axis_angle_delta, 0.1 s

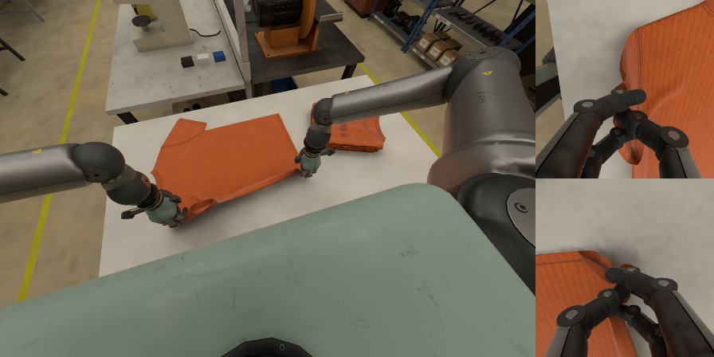R 422 -275 67, 1 0 -100, -100 0 -1, 0, tips 0 -4 142, 23 -11 140, 0 12 149, -23 -11 141. L 351 223 150, 1 -1 -100, 100 1 1, 0, tips 0 -1 140, 23 12 139, 0 -15 149, -23 13 140. Base. Camera 115 -18 740, 42 -13 -90, -29 -96 0

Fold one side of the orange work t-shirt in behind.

right position: 0.2 0.0 0.1; thumb: 0.0 2.0 -1.2; index: 0.0 0.1 -0.1; middle: 0.0 -2.4 -1.0; ring: 0.0 -0.2 -0.1
left position: 0.6 0.0 0.3; rotation: 0.62 0.07 -0.78 0.2; thumb: 0.0 -1.6 -1.1; index: 0.0 0.0 0.0; middle: 0.0 2.3 -1.0; ring: 0.0 0.0 0.0
base: 0.0 0.0 0.0
